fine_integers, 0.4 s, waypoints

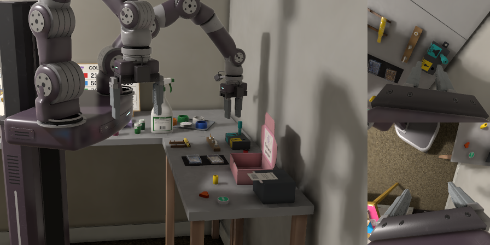R 309 -274 1007, -1 0 -100, 77 64 -1, 94. L 429 457 828, 1 1 -100, 74 67 1, 37. Base. Camera 692 -1314 1288, -24 93 -27, 97 25 1
30858,-27416,100683,-13238,-28418,44,9400,42936,45673,82781,12648,28703,173,3689,0,0,0

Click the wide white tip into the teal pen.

30875,-27464,100663,-13235,-28414,16,9400,38513,38309,79282,16466,26755,98,3689,-9,-8,0
